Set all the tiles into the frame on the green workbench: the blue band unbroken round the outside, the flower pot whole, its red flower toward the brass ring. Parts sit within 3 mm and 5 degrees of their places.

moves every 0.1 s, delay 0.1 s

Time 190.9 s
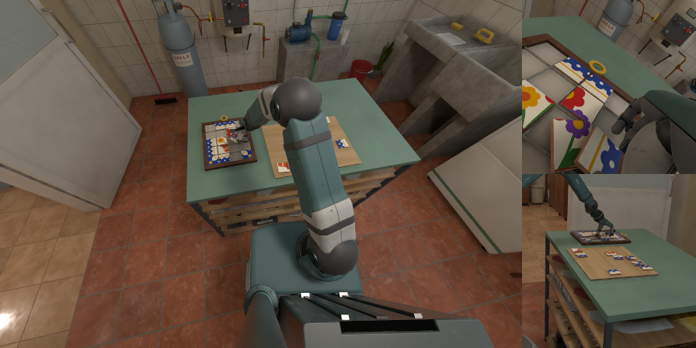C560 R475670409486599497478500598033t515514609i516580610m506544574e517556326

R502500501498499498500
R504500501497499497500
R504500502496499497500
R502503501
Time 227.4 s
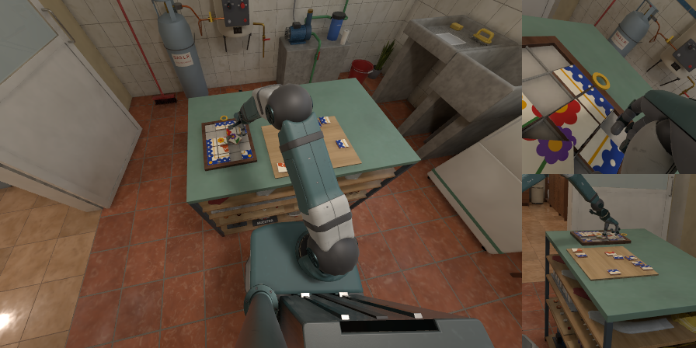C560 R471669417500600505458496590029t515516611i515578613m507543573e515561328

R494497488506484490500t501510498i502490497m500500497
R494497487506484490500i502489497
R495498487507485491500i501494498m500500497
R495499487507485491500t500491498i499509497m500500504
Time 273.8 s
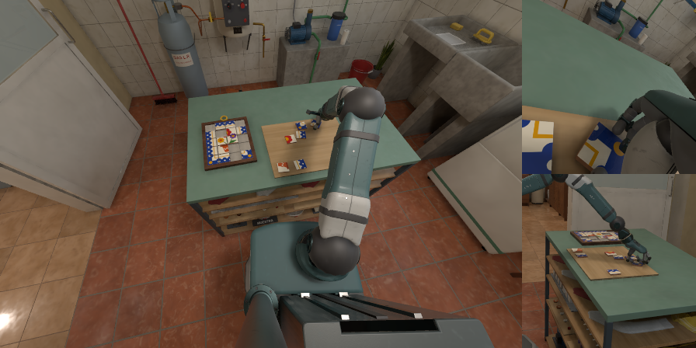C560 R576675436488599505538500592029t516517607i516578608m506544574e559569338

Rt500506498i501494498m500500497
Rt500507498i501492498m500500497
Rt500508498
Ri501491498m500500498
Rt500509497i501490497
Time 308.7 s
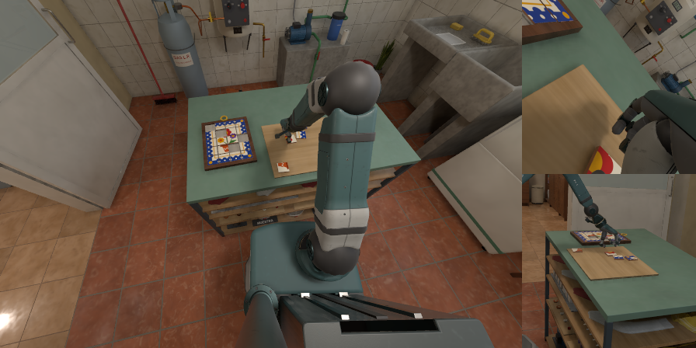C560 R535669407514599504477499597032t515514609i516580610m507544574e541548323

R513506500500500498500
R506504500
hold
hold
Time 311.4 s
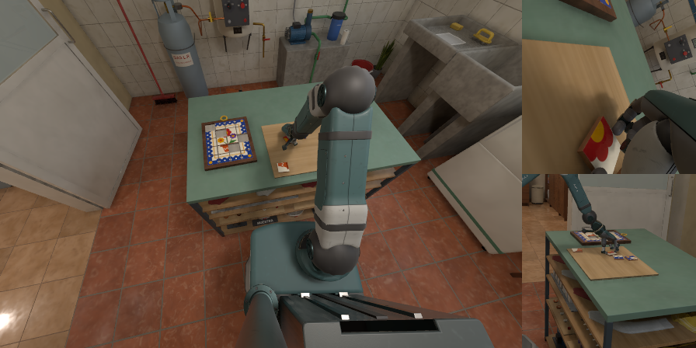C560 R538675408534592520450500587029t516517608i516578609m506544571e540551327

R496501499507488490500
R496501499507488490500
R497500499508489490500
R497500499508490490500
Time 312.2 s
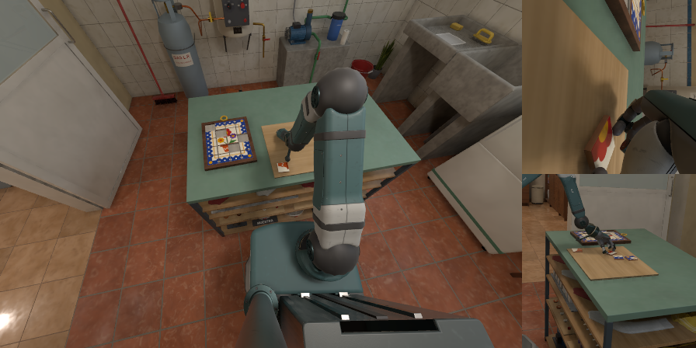C560 R536675409547573550427500568028t516517608i516577609m506544571e538554328

Rt500499502i500501502
R500500500500500500500t500497505i500503505
hold
hold
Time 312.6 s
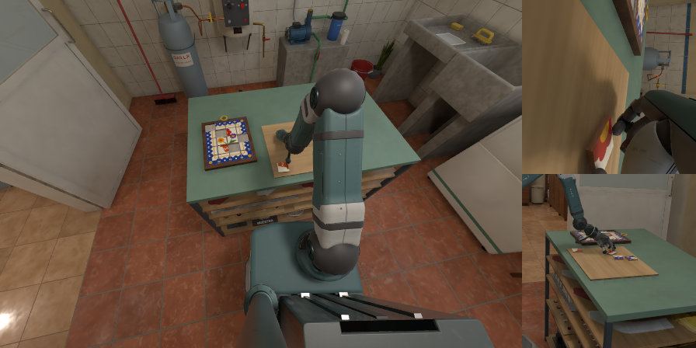C560 R536674409547571552426500567031t515515611i516580612m506544571e537554329

hold
R500498500
R500496500
R500492500500501501500t500499500m500500501
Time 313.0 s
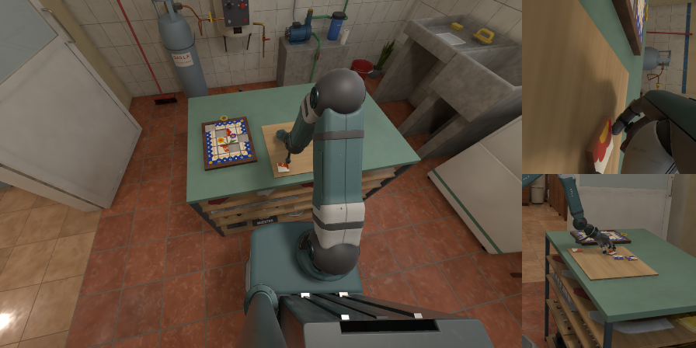C560 R536674409547571552426500567033t516514613i516580613m506544571e537553328

R501489500500502503500i499501500m500500502
R501491500499505507500t499498500i499502500m500500503
R501496500499508510500t500500496i500499496m500500503
R501498500499510513500t500503499i501497500m500500501
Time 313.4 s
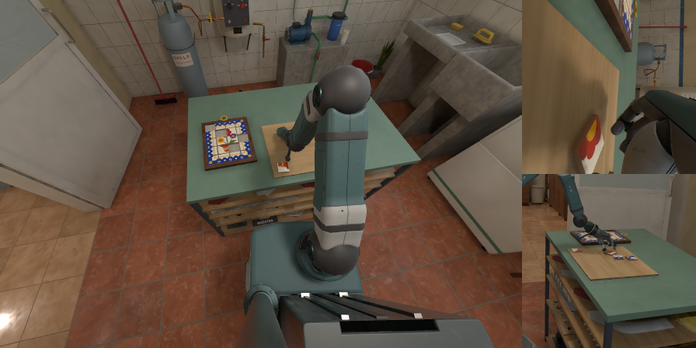C560 R536671409544576548431494572034t515513612i515581613m506543574e538551326

R501499500499511515500t500501497i500499497m500500501
R501499500499512515500t500505499i500496499m500500499
R501499500499512515500t500499499i500501499m500500501
R501499500499512516500t500499499i500501499
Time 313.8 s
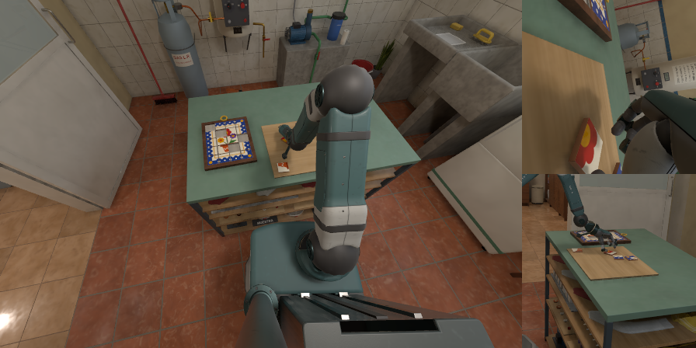C560 R536671408534585541446482582029t515516609i516578610m506543574e539550325

R501500499499512515500i500502499
R501500499499512515500
R501500500499512515500m500500499
R501499500499512515500
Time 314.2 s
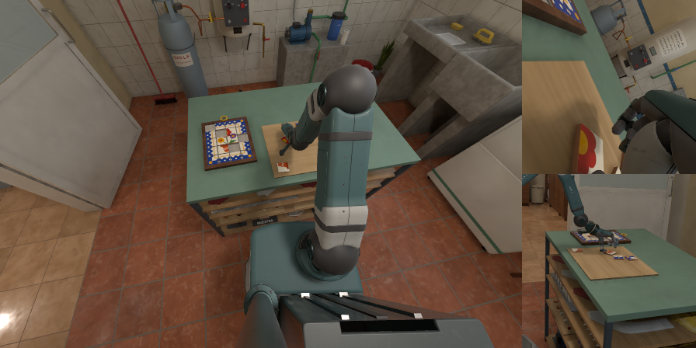C560 R536671408520592534467474590032t515514609i516579610m506543575e540550325

R501500500499512515500
R501500500499512515500
R501500500499512515500
R501500500500512515500
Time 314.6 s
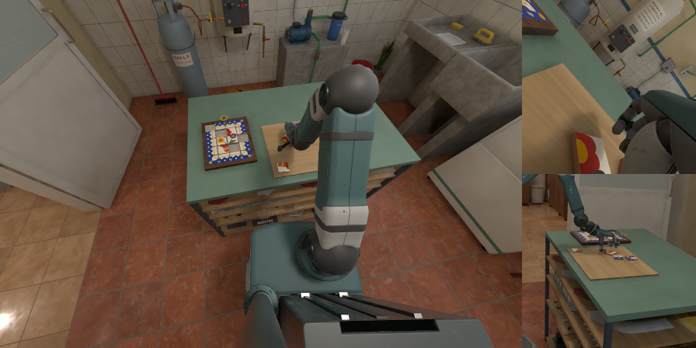C560 R535671408505595531489470595032t515514609i516579610m506543574e541550325

R501500499500512515500
R501500499499512515500
R501500500499512515500
R501500500500512515500
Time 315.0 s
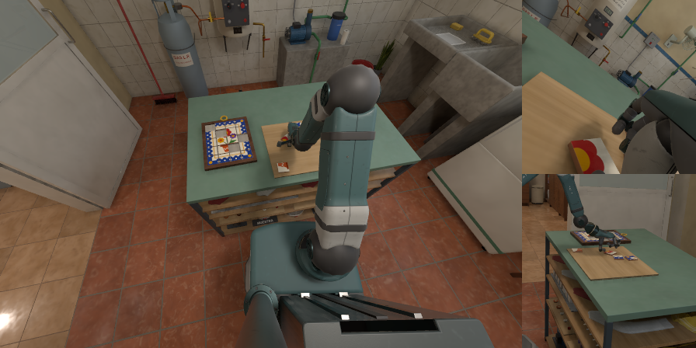C560 R535671408489595530512471595032t515514609i516579610m506543574e542550326

R501500500500512515500
R501500500500511515500
R501500500500511515500
R501501499500512515500
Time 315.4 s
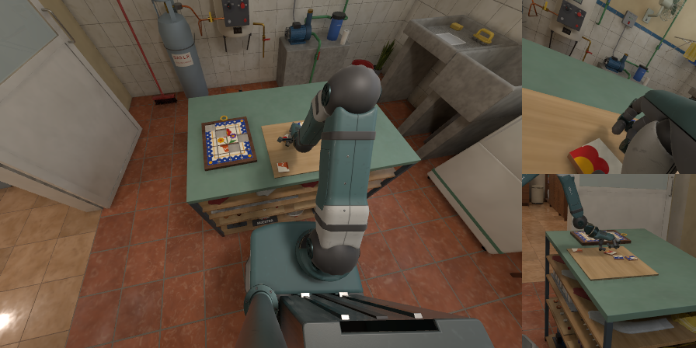C560 R535671408474591533533476591032t515514609i516579610m506543574e542551326

R501501500500512516500
R501500500500512515500
R501500500500511515500
R501501499500511515500
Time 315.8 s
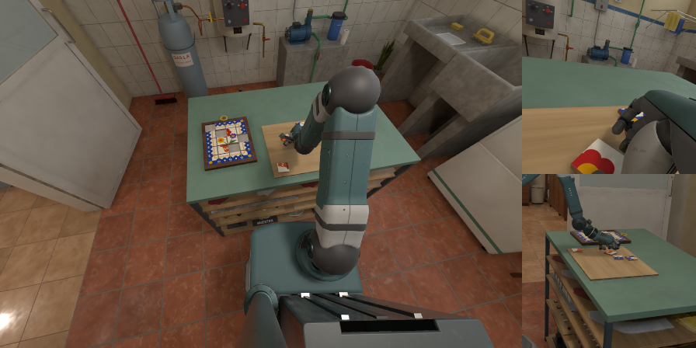C560 R534671408460583538553486584032t515514609i516579610m506543574e543552327

R501501499500511514500
R501501499500509512500
R501501500500507510500
R501501500500505507500
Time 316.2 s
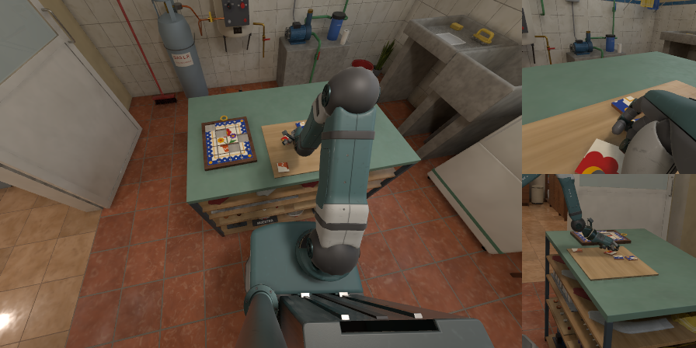C560 R534671408452575544565497576032t515514609i516579610m506543574e543553328

R501500500500503504500
R500500500
hold
hold
hold
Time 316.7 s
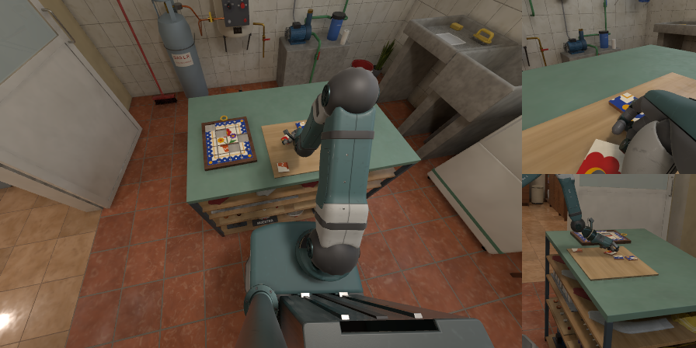C560 R534671408450574545567499574032t515514609i516579610m506543574e543553328

R500505499501502502500
R499510499503503504500
R499511499503502503500
R500509499
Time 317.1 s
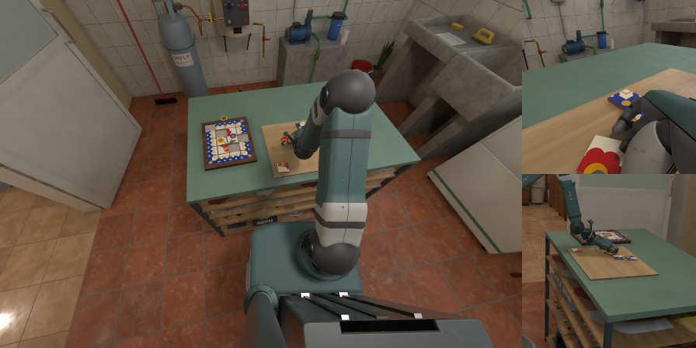C560 R534674408449571549569500573032t515514609i516580610m506543574e543556331

hold
R500502500
R500501500
Rt500502500i500497500
Rt500510499i501490498m500500498
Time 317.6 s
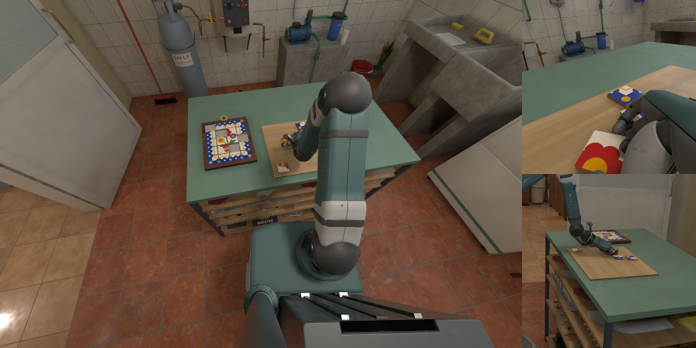C560 R534675408449570549569500573032t515514609i516580610m506543574e543557332

Rt502518496i503482494m500500497
Rt502523493i504478491m500500497
R499501500498499499500m500500497
R499500501496497496500m500500497
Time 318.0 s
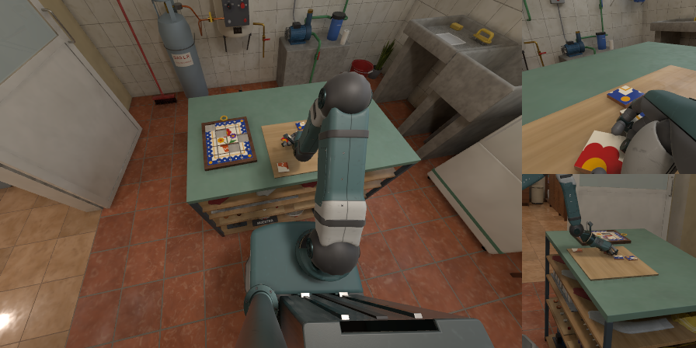C560 R534675408449571549569500573028t516517609i516577609m506544571e543557331

R499500501494495493500m500500497
R499500501492492490500m500500497
R499500502491490489500m500500497
R499500502491490488500
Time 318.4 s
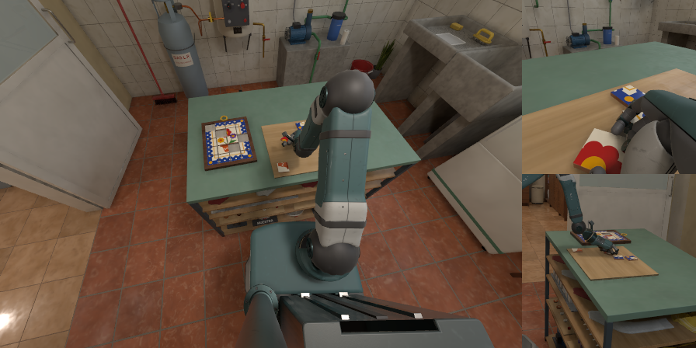C560 R534675408454580537562499579028t517517609i516577609m506544567e543554329

R499500501491489488500m500500497
R499500501492488488500
R499501501493488488500
R499501502494487489500m500501499
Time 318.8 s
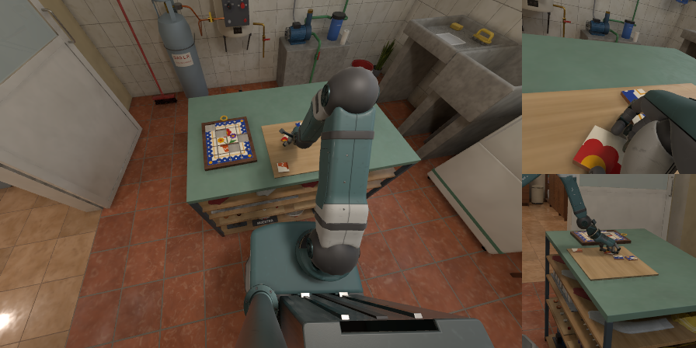C560 R534675408463591520548500588028t518517609i516577609m506544564e543552327

R499501501495487489500
R499501501496486489500
R498501501496486489500
R498502501496486489500
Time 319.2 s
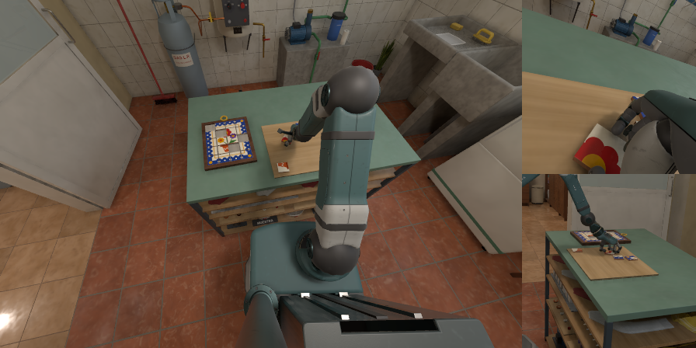C560 R535675408476597508531499595028t518517609i516577609m506545563e542551327

R498502501497485489500
R498502500498485489500
R498502500499485489500
R498503500499485489500
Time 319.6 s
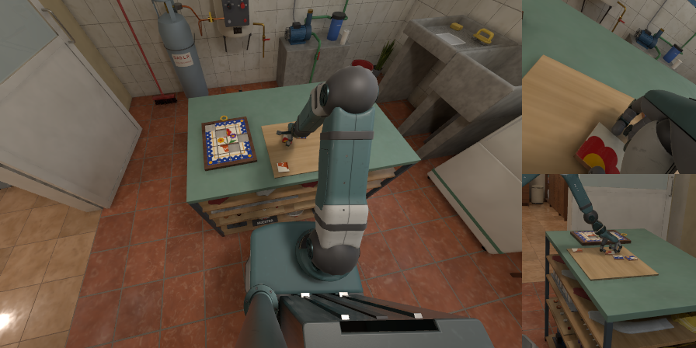C560 R535675407491600501510500599029t518517609i516577609m506545563e541551327

R499503500499485489500
R499503500500485490500
R498503500501485490500t498523492
R498503499502485490500
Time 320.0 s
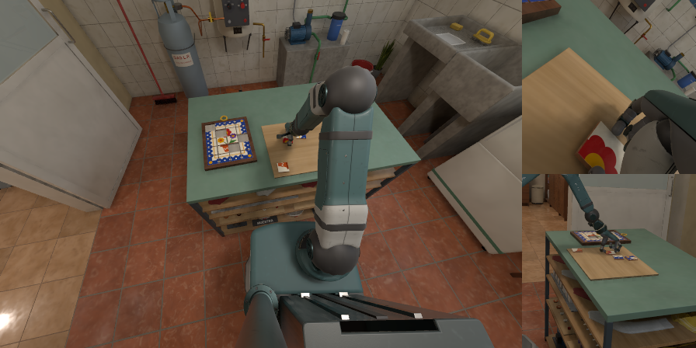C560 R535675408506600501489500599029t518517609i516577609m506545563e540551327

R499503499502485489500
R500503499502485489500
R499503499503485489500
R499503499504486489500
